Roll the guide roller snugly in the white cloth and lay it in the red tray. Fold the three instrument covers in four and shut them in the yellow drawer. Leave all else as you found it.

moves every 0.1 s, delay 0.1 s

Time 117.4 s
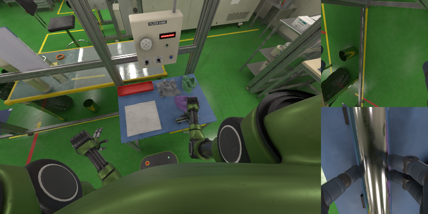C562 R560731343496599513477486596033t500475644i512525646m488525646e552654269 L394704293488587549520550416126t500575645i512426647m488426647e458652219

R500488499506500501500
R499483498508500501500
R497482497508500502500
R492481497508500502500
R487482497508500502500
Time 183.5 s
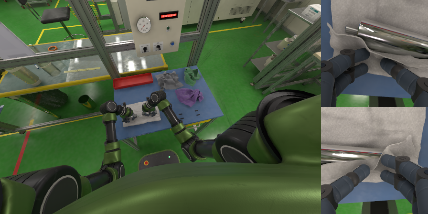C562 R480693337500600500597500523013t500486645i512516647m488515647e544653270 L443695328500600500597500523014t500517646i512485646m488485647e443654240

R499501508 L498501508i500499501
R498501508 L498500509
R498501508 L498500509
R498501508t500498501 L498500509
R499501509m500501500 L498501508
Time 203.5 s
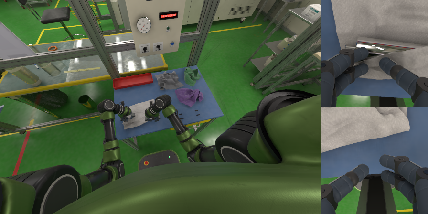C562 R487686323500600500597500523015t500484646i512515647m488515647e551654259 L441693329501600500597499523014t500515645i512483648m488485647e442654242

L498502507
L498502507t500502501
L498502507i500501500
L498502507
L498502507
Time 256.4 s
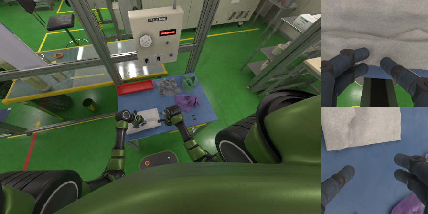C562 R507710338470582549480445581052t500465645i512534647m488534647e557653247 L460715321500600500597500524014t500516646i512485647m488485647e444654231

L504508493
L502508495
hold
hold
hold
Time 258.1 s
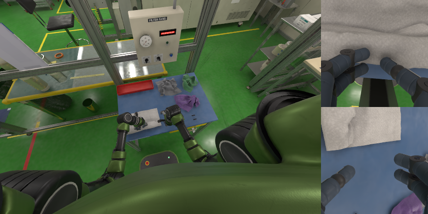C562 R507710338470582549480445581052t500465645i512534647m488534647e557653247 L461718319500600500597500524014t500516646i512485646m488485647e444654229

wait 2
L499500502
L499500505
L498500508i500499501
L498500508
L498500508
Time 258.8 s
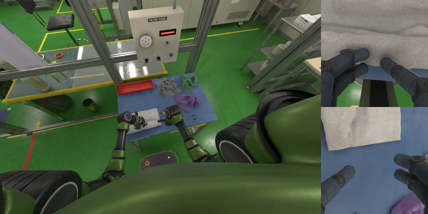C562 R507710338470582549480445581052t500465645i512534647m488534647e557653247 L461718321500600499597500524014t500516646i512485646m488485647e444654232

L498500508
L498500509
L497500509
L497501508i500501500
L498501508
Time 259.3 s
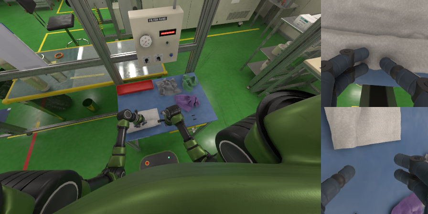C562 R507710338470582549480445581052t500465645i512534647m488534647e557653247 L459718325500600499597500524014t500515645i512484647m488485647e444654236

L498501508
L498501508
L498501508t500501501
L498501508
L498501509t500501500m500499500
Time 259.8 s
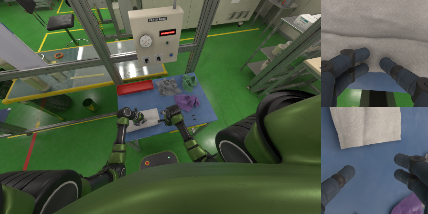C562 R507710338470582549480445581052t500465645i512534647m488534647e557653247 L459718329500600499597500524013t500516646i512485647m488486646e444654240

L498501509
L498500508
L498500508m500498501
L498500508
L498500508
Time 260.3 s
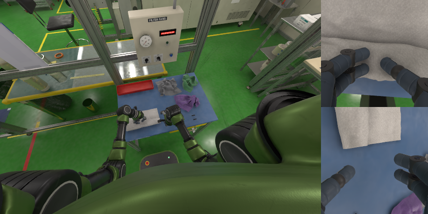C562 R507710338470582549480445581052t500465645i512534647m488534647e557653247 L458718333500600499597500524014t500517645i512485647m488485646e444654243

hold
L499499503
hold
hold
hold
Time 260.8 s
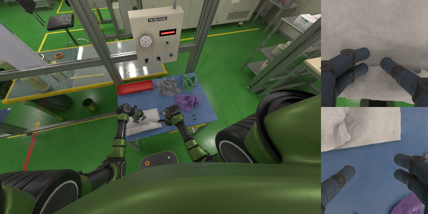C562 R507710338470582549480445581052t500465645i512534647m488534647e557653247 L457718335500600499597500524014t500517645i512485647m488485647e443653245

hold
hold
hold
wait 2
R497499501496506502500t500508500i500492500m500493500 L499497497
R493498503493513503500t500512500i500488500m500488500 L497494496
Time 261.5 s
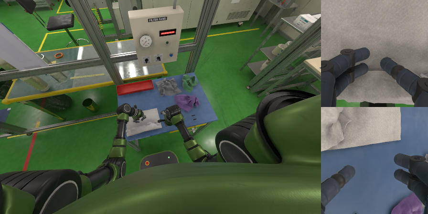C562 R507710338470582549481445581050t500466646i512533647m488533647e557653247 L457718335500600499597500524014t500517645i512485647m488485647e443653245

R490498506490518504500t500512500i500488500m500488500 L495492495501501500500
R489498506489520505500t500505500i500496500m500496500 L495492495
R489498506488520505500t500509497i500493498m500493498 L495492494
R489498506488520505500t500503500i500497500m500497500 L495492493
R488498505488519504500t500508497i500493498m500493498 L494493490
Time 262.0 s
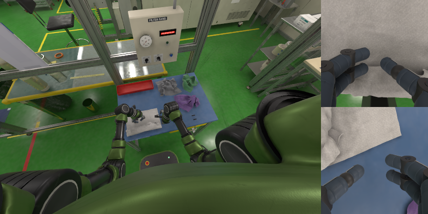C562 R503710340478588542508458591023t500481644i512520646m488520646e553654254 L455715333500600500597500523014t500517645i512485647m488485647e443654242

R487500505488519503500t500518492i500485495m500485495 L493494488
R485500504488520502500t500502500i500499500m500499500 L492496485
R484502504488520500500t500509497i500492498m500492498 L492497482
R483502503488520499500t500489505i500507503m500506503 L491499479
R482503503488519499500 L491499478
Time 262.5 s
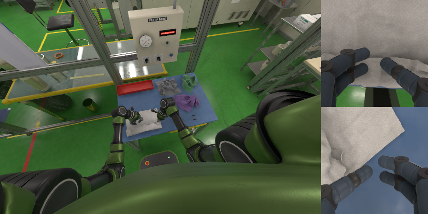C562 R497710342487594532535475590005t500490642i512512644m488512644e549654263 L452713327500600500597500523014t500517645i512485647m488485647e444654236

R482503503487519499500t500491504 L490500478
R482503503487519499500i500503501 L490500477
R482503503487519499500 L490500477
R482503503488520499500 L490500477
R483504503488520499500 L491500479
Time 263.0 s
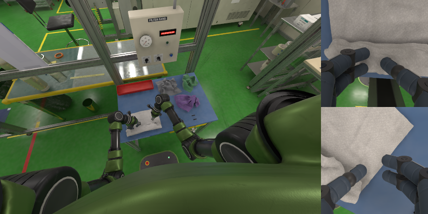C562 R489712343495599516559490580020t500481646i512518646m488517646e544653273 L448713318500600500597500523014t500517645i512485647m488485647e445654228

R484504502488519498500 L492501480500500501500
R484506501489516498500 L494502484
R485507499491513498500 L495504487
R486509498493511499500 L497505491
R487509498494509499500 L498505493
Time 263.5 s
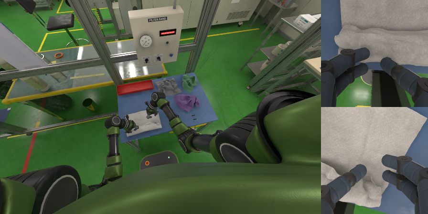C562 R483715344500600502576499565020t500481646i512518646m488517646e539651280 L445714311500600500597500523014t500517645i512485647m488485647e446654223

R488510497494509499500 L499506495
R487510497494509499500 L500506495
R487511497493509499500 L500506495
R488511497494509498500 L500506495
R492507498496506499500
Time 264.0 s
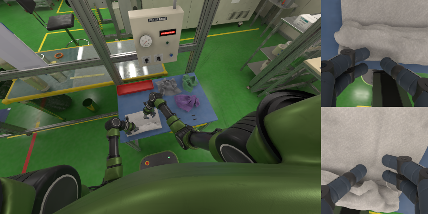C562 R477720343502600492584503555020t500481646i512518646m488517646e536649284 L445717309499600500597500523014t500517645i512485647m488485647e447653221

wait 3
R501499499500500500500
hold
L500500500i500499499
hold
L500501499
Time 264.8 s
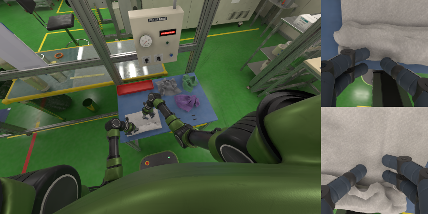C562 R476721342503599490585503552020t500481646i512518646m488517646e535649285 L444718309499600500597500523014t500517645i512485646m488485647e447653221

hold
L500501499i500500501
hold
hold
L501501499
Li500499501
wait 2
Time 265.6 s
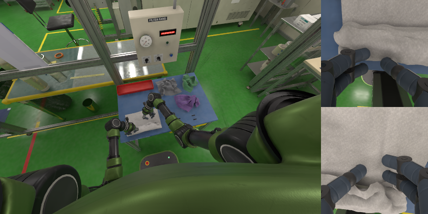C562 R476721342503599490585503552020t500481646i512518646m488517646e535649285 L444718309499600501597501523014t500517645i512486646m488485647e447653221

R502500495 Li500498501
R503500490
R505500485
R505500484
R505500484
R504501486
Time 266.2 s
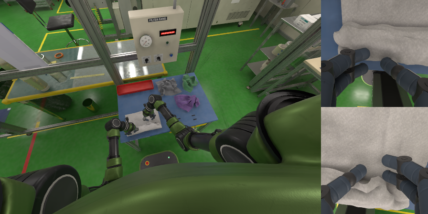C562 R478721337503599490585503552020t500481646i512518646m488517646e537651281 L444718309499600501597501523014t500517645i512486646m488485647e447653221

R504503488
R503505490 Li500498502
R502506492
R501506494
R501507495 Li500497501
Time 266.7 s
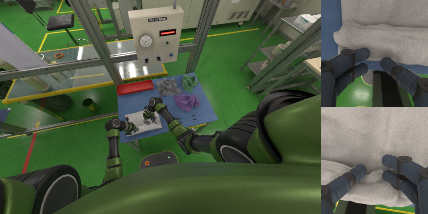C562 R479723333503599490585503552020t500481646i512518646m488517646e539652278 L444718309499600501597501523014t500517645i512486647m488485647e447653221

R501507496
R501507496
R501506497
R501506497
R501506498
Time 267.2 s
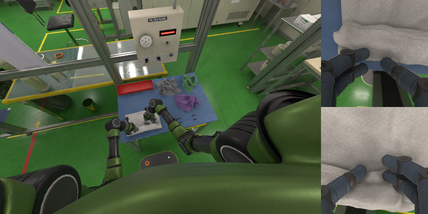C562 R479726332503599490585503552020t500481646i512518646m488517646e539652277 L444718309499600501597501523014t500517645i512485647m488485647e447653221

hold
hold
Li500497501
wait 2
R500499500 L500501502
R500499502 L499501504
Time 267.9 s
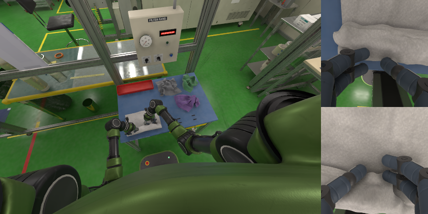C562 R479727332502599490585503552020t500481646i512518646m488517646e539652277 L444718309499600501597501523014t500517645i512485646m488485647e447653221

R500500503 L498501507
R500500504 L498501507i500497502
R499500504 L498501507
R499499504 L498501507
R499499503 L498501507
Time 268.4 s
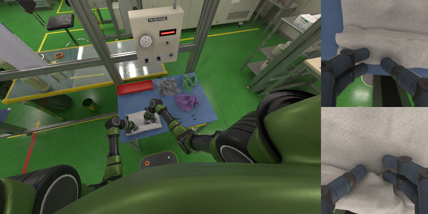C562 R479727334502599490585503552020t500481646i512518646m488517646e538651278 L443718313499600501597501523014t500517645i512485647m488485647e446654224

R499499503 L498501507
R499500503 L499501507
R499500503 L499501507i500497501
R500500503 L498501507
R500499504 L498501507t500500501
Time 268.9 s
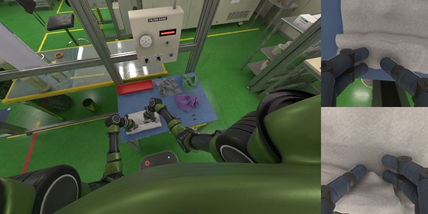C562 R478727335503599490585503552020t500481646i512518646m488517646e538651280 L443718316499600500597500523015t500516645i512483648m488485647e445654228

R499499504 L498501507i500500499
R499499504 L498501507i500502499
R499499503 L498502507
R499499503 L498502507
R499500503 L498502507
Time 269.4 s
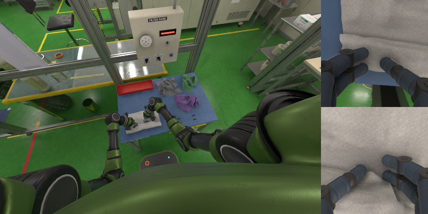C562 R478727337502599490585503552020t500481646i512518646m488517646e537650281 L442718320500600500597500523014t500516646i512484647m488485646e444654231

R500500503 L498502507
R500500504 L498501507
R500499504 L499501506
L499501504m500499501
Lt500500499
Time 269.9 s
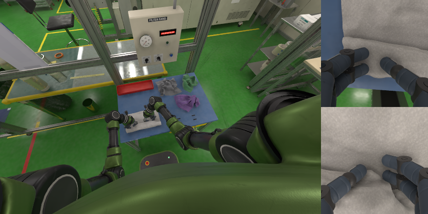C562 R478727339503599490585503552020t500481646i512518646m488517646e536650283 L441718323499600500597501523014t500516646i512484647m488486646e444654234

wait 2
Lm500498501
hold
R500496501500501500500t500503499i500499500m500499500
R499490503500503500500t500514495i500491497m500491497 Lm500497502
R498483503501505500500t500504499i500498500m500498500
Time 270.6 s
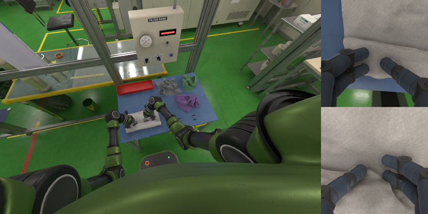C562 R478726339502599490586503551015t500484644i512516646m488516646e536650283 L441718323499600500597501523014t500516645i512484647m488486646e444654235

R498479502502507500500t500514494i500489496m500489496
R499479498503508500500t500495503i500502502m500502502
R500479496504509501500t500504499i500496499m500496499 Lm500496502
R500481492504509501500t500491504i500505503m500505503
R500483490504509501500i500503501
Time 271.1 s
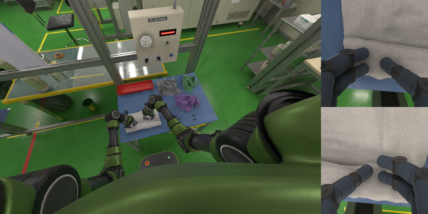C562 R477717339501600494591502541005t500490643i512512645m488511645e539651278 L441718323499600500597501523014t500516645i512484647m488486647e444654235

R501487487504509500500t500494502
R502491484503509500500
R503494481503509500500m500501500
R504497478502508500500
R504500478502507500500 Lm500496501
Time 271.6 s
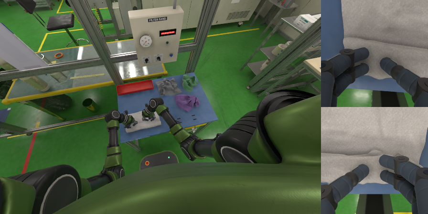C562 R478714332500600499596500528014t500484645i512515646m488515647e544653269 L441718323499600500597501523014t500516645i512484647m488486647e444654235

R504502479502506501500 Lm500495501
R503505482501505501500
R503507484
R502508489 Lm500496502
R502508493
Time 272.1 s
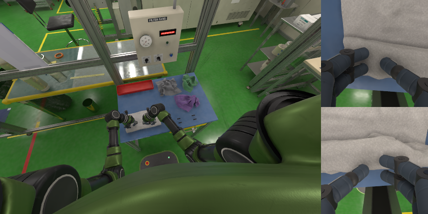C562 R479716326500600500597500523014t500484645i512515646m488515647e549654262 L441718323499600500597501523014t500516645i512484647m488485646e444654235

R501507496
hold
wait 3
R500500499
R500501499
R500502499
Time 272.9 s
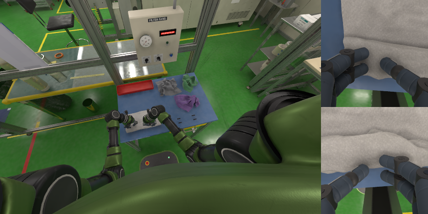C562 R479718325500600500597501523014t500484645i512515646m488515647e549654261 L441718323499600500597501523014t500516645i512484647m488485646e444654235

R500503499
hold
Ri500501501
R501501499
Ri500502502
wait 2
Ri500503502 L500497499
R500501500 L500493499
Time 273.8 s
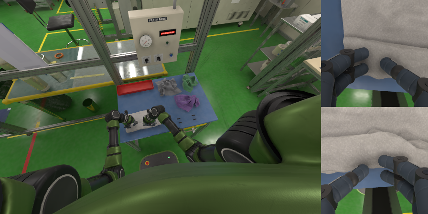C562 R479718325499600500597500523013t500484645i512514646m488515647e549654261 L441718323499600500597501523014t500516645i512484647m488485647e444654235

R500501502 L500490499
R499501505i500504501 L501489499m500501500
R499502507 L501492499m500503499
R498502508i500504501
R498502509
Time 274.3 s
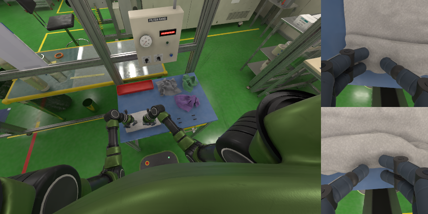C562 R479718327500600500597500523014t500484645i512514646m488515647e548654263 L441715323499600500597501523015t500516645i512484647m488483648e444654235

R498501509i500504502 Lm500501499
R499502509i500504502
R499502508i500504502
R499502509
R499502509
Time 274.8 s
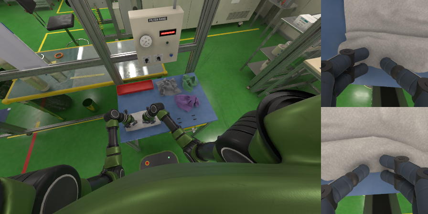C562 R478718331499600500597501523014t500485645i512516647m488515647e546654266 L441715323499600500597500523014t500516645i512484647m488485646e444654235

R499502509t500499501
R499502508i500501500
R499502508t500498501i500498499
R499502509i500497499
R499502509
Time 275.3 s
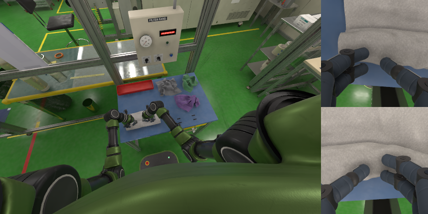C562 R477718335499600500597501523014t500485645i512517647m488514646e544653269 L441715323499600500597500523014t500516645i512484647m488485646e444654235

R498502509
R498502509m500502501
R498501508
R499501506t500501500
Rm500504502
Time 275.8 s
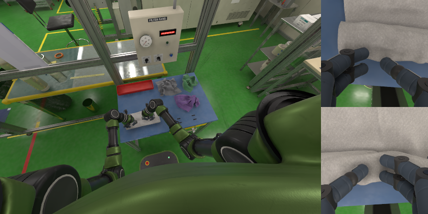C562 R476718338500600500597500523014t500483646i512515647m488513646e542653272 L441715323499600500597500523014t500516645i512484647m488485646e444654235

hold
hold
Rm500505502
hold
R501502499 L500501500
L500504501500500499500
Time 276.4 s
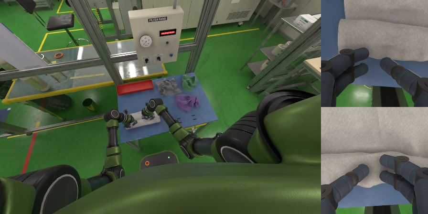C562 R476718339500600500597500523014t500484646i512515647m488514646e542653273 L441715323499600500597500523014t500516645i512484647m488485646e444654235

Rm500506503 L500507501
L501508501
L501506500
hold
Rm500507503
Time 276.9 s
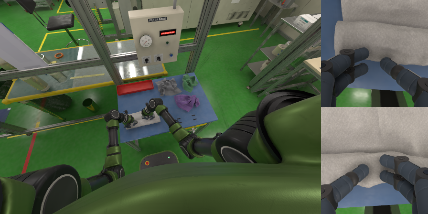C562 R476718339500600500597500523014t500484646i512515647m488514646e542653273 L441717323500600500597500523014t500516645i512484647m488485646e444654235

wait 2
L500500499i500501499
L500501499
Rm500508503
L501501500
L501501500
Li500499501
L500501499
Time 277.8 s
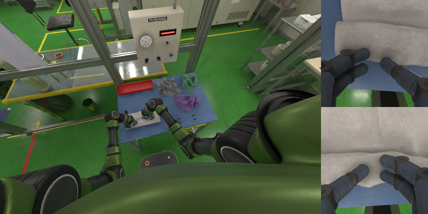C562 R476718339500600500597500523014t500484646i512515647m488514646e542653273 L441718323500600500597500523014t500516645i512486646m488485646e444654235

Rm500508503
Rm500508502
L501501499
Li500498501
hold
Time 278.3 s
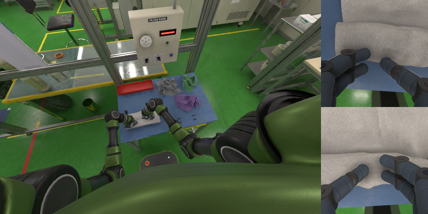C562 R475718339500600500597500523015t500484646i512515647m488516647e542653273 L441718323500600500597500523013t500516645i512486646m488485646e444654235

Rm500506502 Li500497502
R501501499
R501498499m500505502
R501494499 L500501500i500497502
R501491499 L500501502
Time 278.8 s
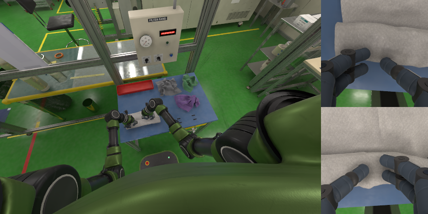C562 R476717339500600500597500523016t500484646i512515647m488518648e542653273 L441718323500600501597500523014t500516645i512486647m488485646e444654235

R501489499m500502501 L499501505i500496501
R501491499m500496499 L498502507
Rm500495498 L498502508
Rm500495498 L498501508
L498501508
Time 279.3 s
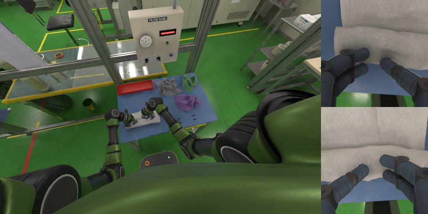C562 R476714339500600500597501523015t500484646i512515647m488516647e542653272 L440718327500600500597500523014t500516645i512484647m488485646e443654238

L498501508t500501501i500498501
L498501508
L498501508i500501500
L497501508i500502499
L497501509t500501501i500503499
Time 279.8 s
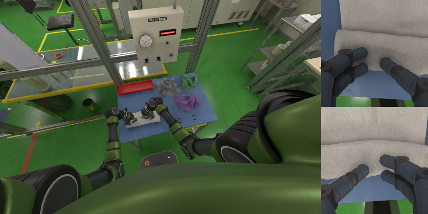C562 R476714339500600500597501523015t500484646i512515647m488516647e542653272 L439718331501600500597499523015t500516645i512483647m488485646e442654242

L498501508
L498501508
L498501508
L498501508
L498501508
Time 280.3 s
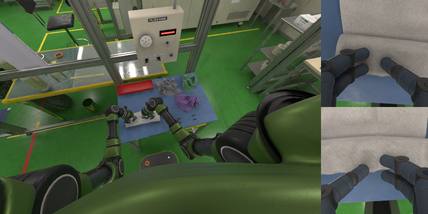C562 R476714339500600500597500523015t500484646i512515647m488516647e542653272 L438718334500600500597500523014t500517646i512485647m488486646e441653246

L498501509m500499501
L498501508
L499501506
hold
Lm500498502
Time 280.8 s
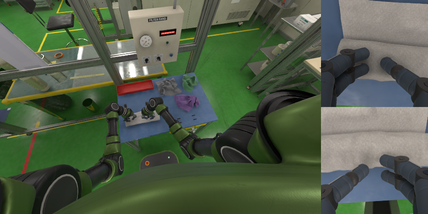C562 R476714339500600500597500523015t500484646i512515647m488516647e542653272 L438718337500600500597500523014t500517646i512485647m488486646e440653249

hold
hold
R500503499 Lt500500499
R500507500501500499500
R500509500 Lm500497501
R500508500
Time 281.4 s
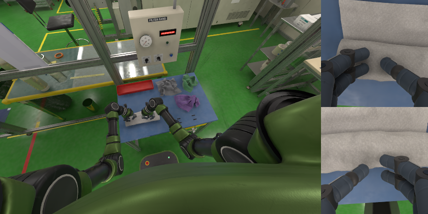C562 R476716339500600500597500523015t500484646i512515647m488516647e542653272 L438718337500600500597500523014t500516645i512485647m488486647e440653249

hold
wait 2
Lm500497501
R501501499
R501502499
hold
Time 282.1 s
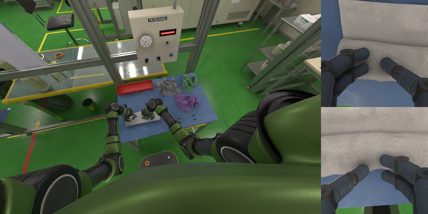C562 R476718339500600501597499523014t500484646i512515647m488516647e542653272 L438718337500600500597500523014t500516645i512485647m488486647e440653249

R500503499 Lm500496501
R500502499
hold
Ri500501500
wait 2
L500497499
Ri500501501 L500493499
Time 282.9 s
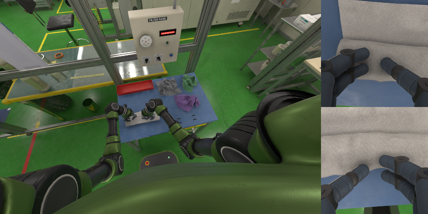C562 R476718339500600501597499523014t500484646i512515646m488516647e542653272 L438718337500600500597500523014t500516645i512485647m488485646e440653249

R500501502 L500489499
R499501505 L500488499m500501500
R498501507 L501491499
R498501508 Lm500503499
R498501508t500499500i500501501
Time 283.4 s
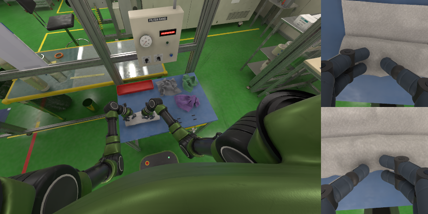C562 R475718341500600501597499523014t500485646i512515646m488516647e541652274 L438714337500600500597500523015t500516645i512485647m488483647e440653249

R499501509i500501501
R499501509
R499501509t500498500
R499502508
R499502508i500499500
